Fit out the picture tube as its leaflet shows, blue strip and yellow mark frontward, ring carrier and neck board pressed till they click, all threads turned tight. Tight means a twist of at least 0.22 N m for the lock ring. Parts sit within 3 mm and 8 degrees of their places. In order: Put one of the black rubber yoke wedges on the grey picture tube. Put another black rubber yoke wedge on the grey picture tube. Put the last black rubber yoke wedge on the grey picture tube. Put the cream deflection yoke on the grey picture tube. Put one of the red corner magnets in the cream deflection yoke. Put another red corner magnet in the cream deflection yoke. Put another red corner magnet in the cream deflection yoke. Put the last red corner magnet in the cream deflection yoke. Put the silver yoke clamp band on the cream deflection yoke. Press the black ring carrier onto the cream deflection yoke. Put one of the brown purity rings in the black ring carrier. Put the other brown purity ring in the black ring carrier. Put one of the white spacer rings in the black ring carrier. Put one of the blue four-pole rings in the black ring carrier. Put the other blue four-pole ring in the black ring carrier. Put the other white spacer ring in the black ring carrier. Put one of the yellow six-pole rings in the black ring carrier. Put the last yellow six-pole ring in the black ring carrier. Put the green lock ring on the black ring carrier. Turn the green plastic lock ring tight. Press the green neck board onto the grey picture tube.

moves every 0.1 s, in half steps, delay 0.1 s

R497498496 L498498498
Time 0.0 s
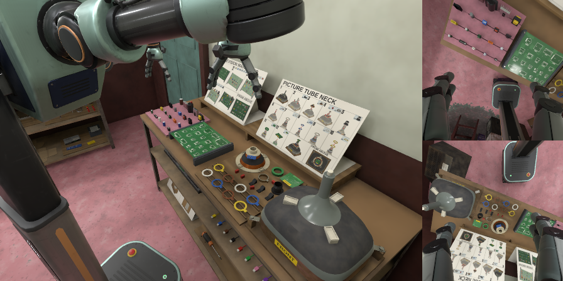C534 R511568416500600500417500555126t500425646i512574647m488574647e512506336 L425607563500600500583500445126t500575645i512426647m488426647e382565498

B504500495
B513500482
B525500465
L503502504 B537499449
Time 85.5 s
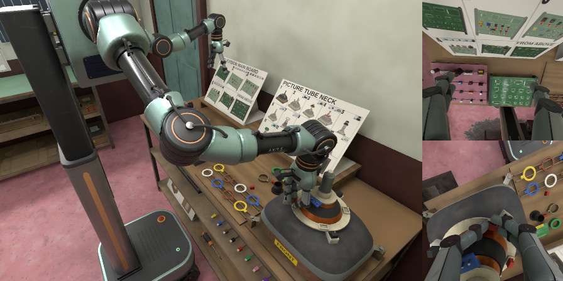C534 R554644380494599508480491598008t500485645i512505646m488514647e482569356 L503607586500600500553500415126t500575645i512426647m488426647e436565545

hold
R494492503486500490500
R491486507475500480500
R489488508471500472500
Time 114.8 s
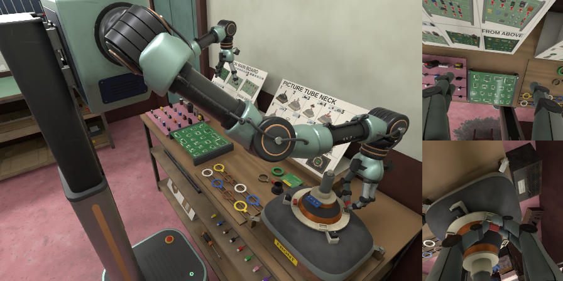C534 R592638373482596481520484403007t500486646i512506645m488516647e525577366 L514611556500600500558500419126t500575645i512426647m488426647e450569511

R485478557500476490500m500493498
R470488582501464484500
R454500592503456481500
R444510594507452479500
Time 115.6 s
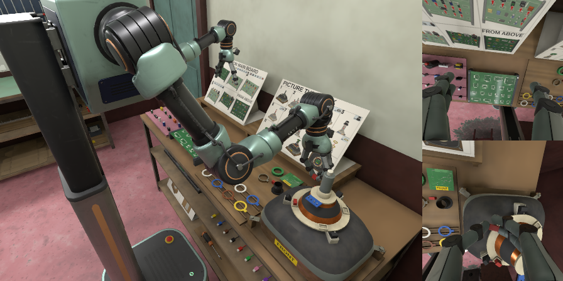C534 R574641407518598488567479429007t500486646i512506645m488515647e499598370 L513611557500600500558500419126t500575645i512426647m488426647e450569511

R425546566514452484500
R425550563516452485500
R427554560518452485500
R428558556518452487500
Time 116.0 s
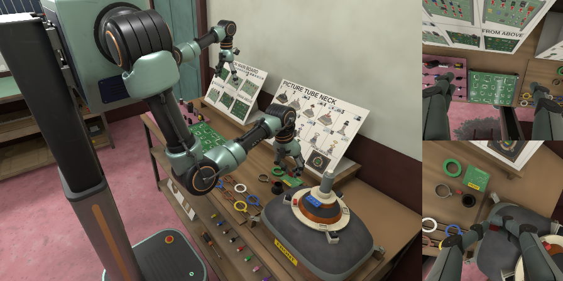C534 R561650419529596504584477450007t500486646i512506645m488515647e483604370 L513611557500600500558500419126t500575645i512426647m488426647e450569511

R430562554520452489500
R433566553520452489500
R441572548521452491500
R446580545521452493500
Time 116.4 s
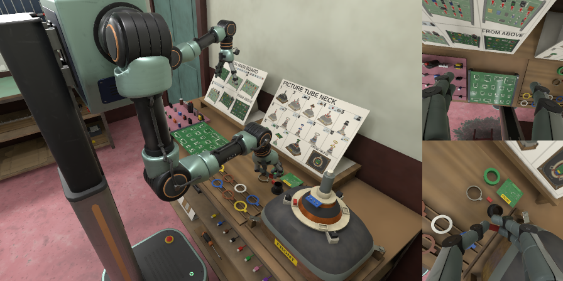C534 R547663431531591527594474479007t500486646i512506645m488515647e465606369 L513611557500600500558500419126t500575645i512426647m488426647e450569511

R461584535520458497500
R475582520516466497500
R491564506510478498500
R496544499
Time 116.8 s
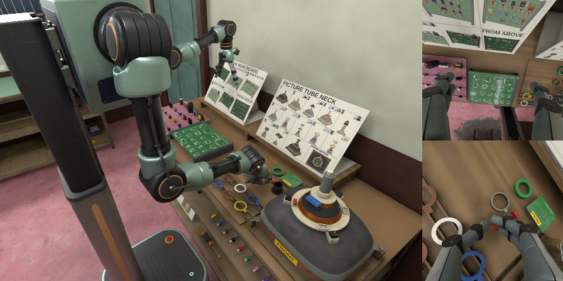C534 R540681438524586546596472502007t500486646i512506645m488515647e463606368 L513611557500600500558500419126t500575645i512426647m488426647e450569511

R500520498
R500506498
hold
hold
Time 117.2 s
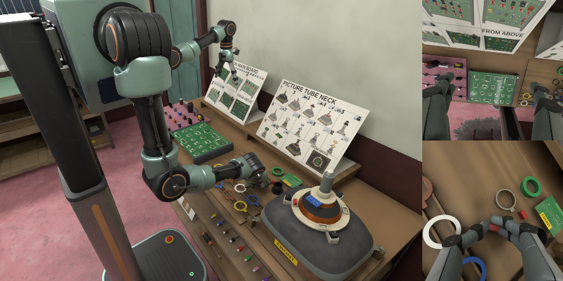C534 R540685438523585548596472504007t500487646i512506645m488516647e465606368 L513611557500600500558500419126t500575645i512426647m488426647e450569511

Rt500503499m500494498
Rt500501499m500497499
Rt500499500m500501500
Rt500498500i500502500m500502500
R498502498t500497500i500504500m500503500
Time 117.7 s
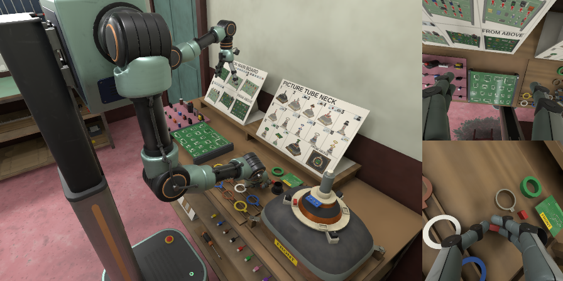C534 R540685438522585548596472504008t500486645i512506645m488516647e465606368 L513611557500600500558500419126t500575645i512426647m488426647e450568511

Rt500495500i500505500m500503499
Rt500491501i500511501m500506500
Rt500490501i500510501m500503499
Rt500489502i500508501m500500499
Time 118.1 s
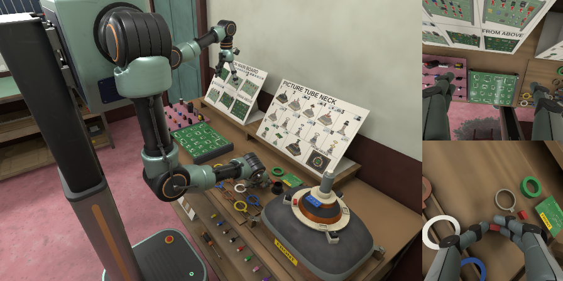C534 R540685438523585548596472504016t500484644i512514646m488522647e465606369 L513611557500600500558500419126t500575645i512426647m488426647e450569511

Rt500490502
Rt500490502i500502500m500499500
Rt500490502
Ri500501500
Rt500490503
R493504497500500502500
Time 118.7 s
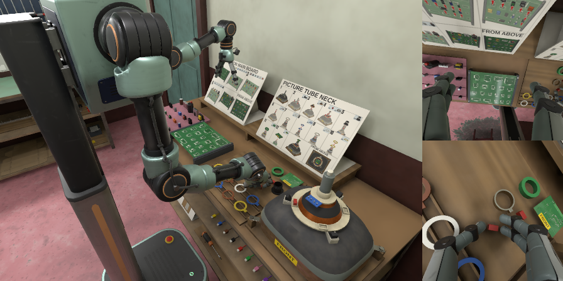C534 R540684438523585548596472504024t500480644i512520646m488521647e465606369 L513611557500600500558500419126t500575645i512426647m488426647e450569511

hold
Rt500490503
hold
R493496497t500490503
R493480497t500491503
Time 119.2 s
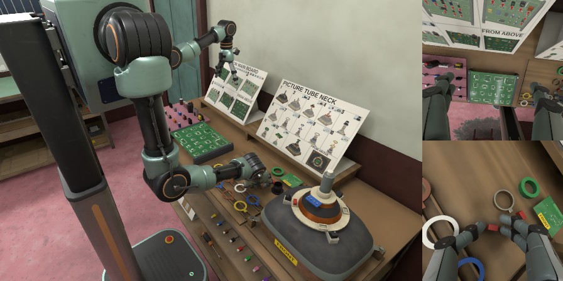C534 R540684438523585548596472504025t500478645i512520646m488521647e465606368 L513611557500600500558500419126t500575645i512426647m488426647e450569511

R496472499494500503500t500501500i500499500m500498500
R498470502488500504500t500509497i500497499m500497499
R501478504479500505500t500510497m500497499
R500484502471500509500t500502499i500500501m500499500
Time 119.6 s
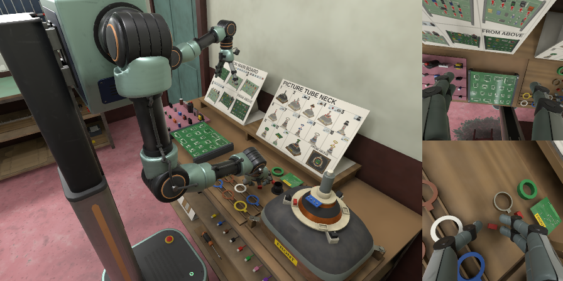C534 R540680438521587545596474505026t500476646i512519646m488519646e464606369 L513611557500600500558500419126t500575645i512426647m488426647e450569511

R501486504467500511500t500502500i500499500m500498500
R501486504465500512500t500499501i500502501m500502501
R499488504465500512500
R499488504465500512500
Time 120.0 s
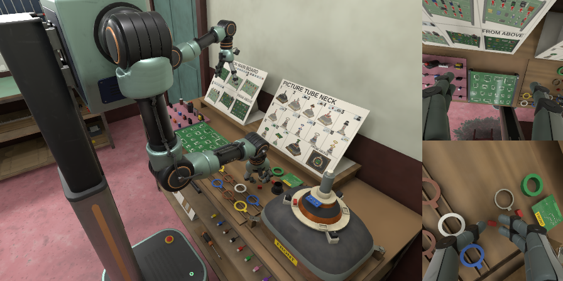C534 R540677439515596524598483510021t500480645i512518646m488518646e467606379 L513611557500600500558500419126t500575645i512426647m488426647e450569511

R498492502473498508500m500501500
hold
hold
hold
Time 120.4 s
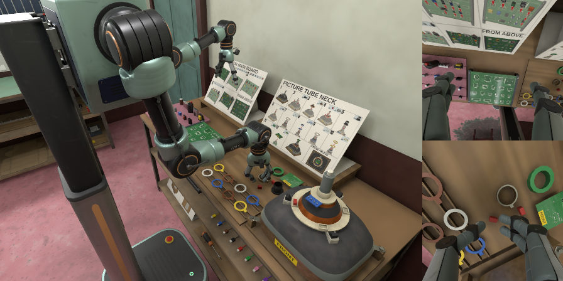C534 R540676439509599506599491513023t500479645i512519647m488520647e471605388 L513611557500600500558500419126t500575645i512426647m488426647e450569511

hold
hold
R502500498
hold
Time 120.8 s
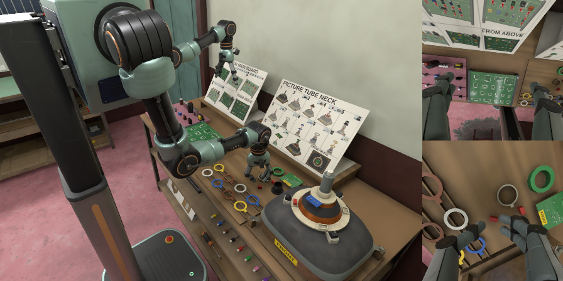C534 R540676439509599506599491513023t500479645i512519647m488520647e471605388 L513611557500600500558500419126t500575645i512426647m488426647e450569511

hold
hold
R500518502500494500500
R503538506500488500500
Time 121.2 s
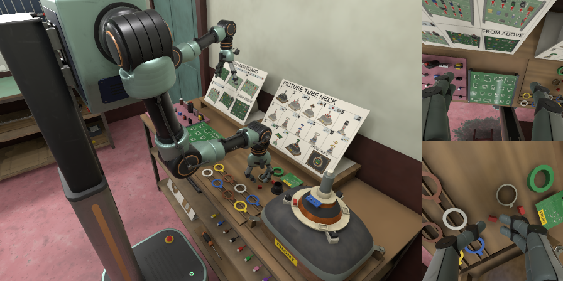C534 R540678439509599507598490515023t500479645i512519647m488520647e472605388 L513611557500600500558500419126t500575645i512426647m488426647e450569511

R503542504500490500500
R500532502
R498516500
hold
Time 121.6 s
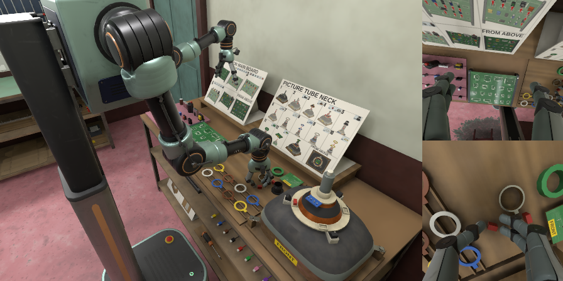C534 R541685440508599507598491519023t500479645i512519647m488520647e474605389 L514611557500600500558500419126t500575645i512426647m488426647e450569511

hold
Rt500504500i500496500m500496500
Rt500505500i500495500m500495500
Rt500505500i500495500m500495500
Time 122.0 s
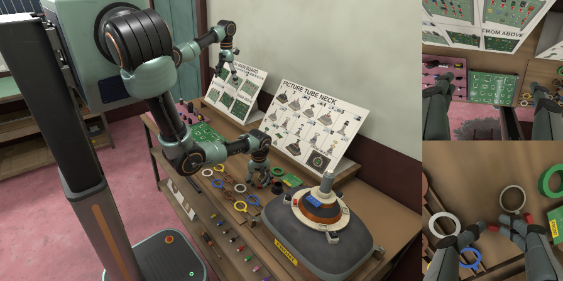C534 R540685440508599507598491519020t500481645i512518647m488518647e474605389 L513611557500600500558500419126t500575645i512426647m488426647e450569511

Rt500505500i500495500m500495500
Rt500505500i500495500m500495500
Rt500499500i500495500m500500499
Ri500495500
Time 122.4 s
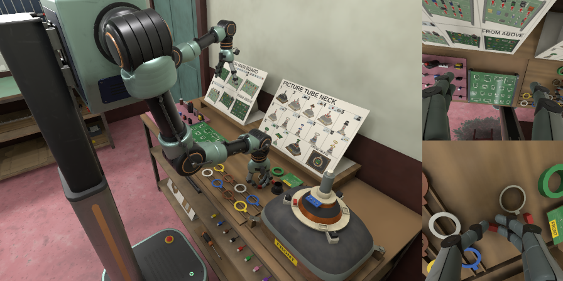C534 R540685440508599507598491519011t500485646i512512647m488515647e474605389 L513611557500600500558500419126t500575645i512426647m488426647e450569511

Ri500494500
Ri500494500
Rt500504499i500499499m500498500
Rt500506498i500499498m500497499
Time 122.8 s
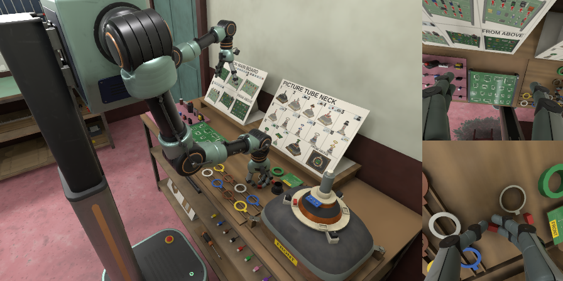C534 R540685440508599507598491519010t500483646i512506647m488516646e474605389 L513611557500600500558500419126t500575645i512426647m488426647e450569511

hold
Rm500496499
Rt500503499m500495499
hold
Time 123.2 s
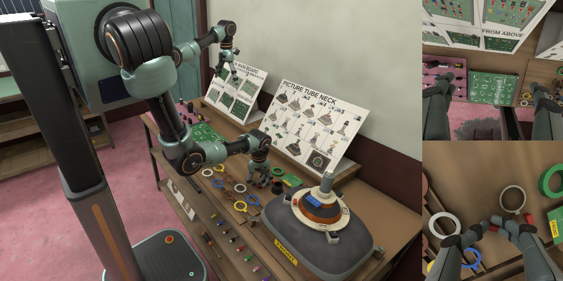C534 R540685440508599507598491519007t500486645i512505645m488516646e474605389 L513611557500600500558500419126t500575645i512426647m488426647e450569511

R498496498
R498484498
R500468498
R501454496
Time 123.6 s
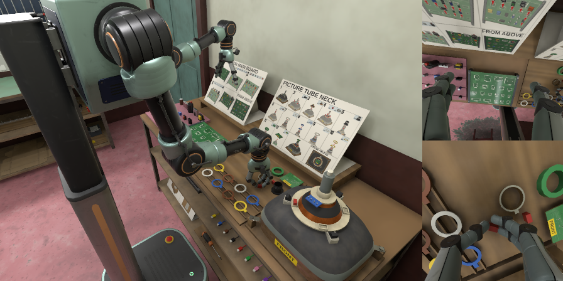C534 R540683440508599507598491519007t500486645i512505645m488516647e474605389 L513611557500600500558500419126t500575645i512426647m488426647e450569511

R505444491500502500500
R519432477498516498500
R534426462494532499500
R549424452490544500500
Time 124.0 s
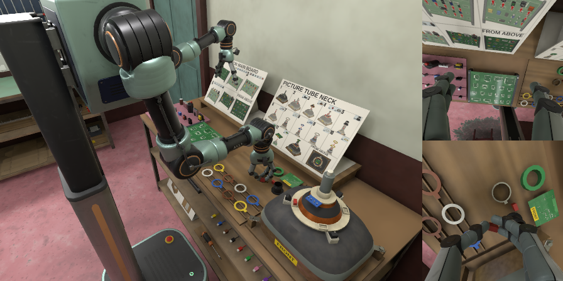C534 R543670436510599505599490512007t500486645i512505645m488516647e473605387 L513611557500600500558500419126t500575645i512426647m488426647e450569511

R559426448490550500500
R566428443490552500500
R566434443490550502500
R568438441490550504500
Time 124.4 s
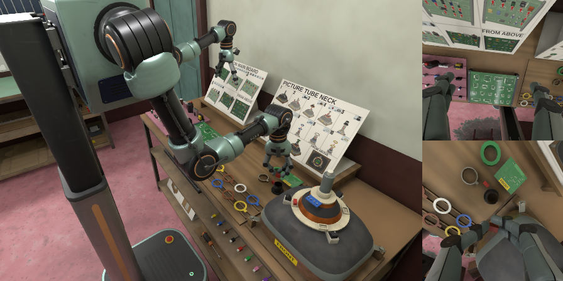C534 R556656425510599495597489477007t500486645i512505645m488516647e483604383 L514611557500600500558500419126t500575645i512426647m488426647e450569511

R571442438488552504500
R573446434488552504500
R570452432490550504500
R571456424491552506500
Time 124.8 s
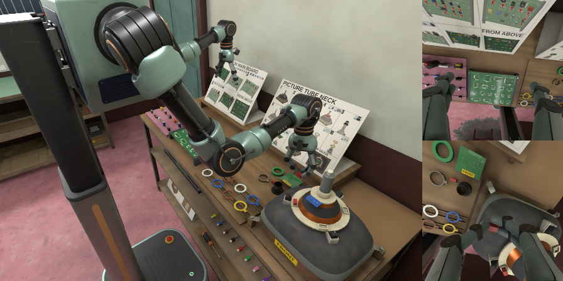C534 R571644412503599485582489444007t500486645i512505645m488516647e500598379 L514611557500600500558500419126t500575645i512426647m488426647e450569511

R568460420493552505500
R565466415493552505500
R559476412493550507500
R552484405493550507500
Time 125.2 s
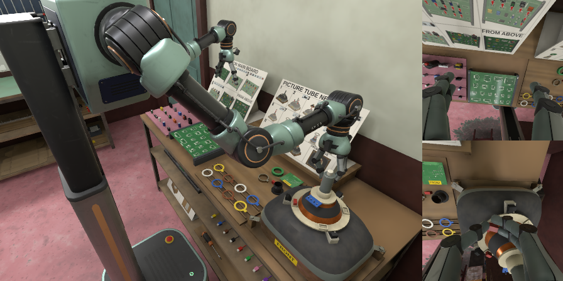C534 R585637395491598480556488418007t500486645i512505645m488516647e516587374 L514611557500600500558500419126t500575645i512426647m488426647e450569511

R540494405495548507500
R525504415497542507500
R512514433497532505500
R501522465498518500500
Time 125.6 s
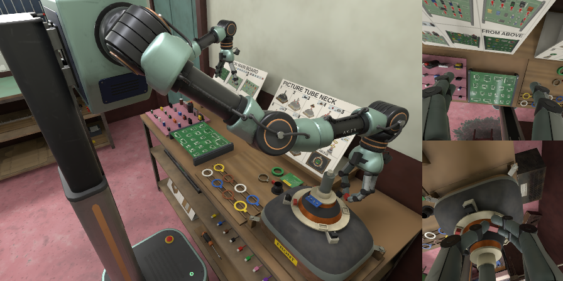C534 R593637376479596482527488405007t500486645i512505645m488516647e527575369 L514611556500600500558500419126t500575645i512426647m488426647e450569511

R496526488t500502500m500494498
R492518501
hold
hold
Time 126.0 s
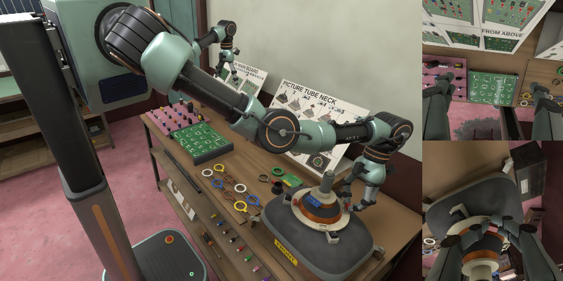C534 R593642373478596482522487403008t500485646i512505645m488515646e528574369 L514611557500600500558500419126t500575645i512426647m488426647e450569511

hold
hold
hold
R494496501
hold
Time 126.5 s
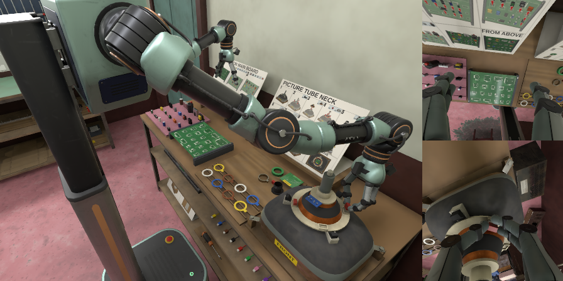C534 R593642373479596482522487403008t500485646i512505645m488515646e527574369 L514611557500600500558500419126t500575645i512426647m488426647e450569511

hold
R496494499
hold
hold
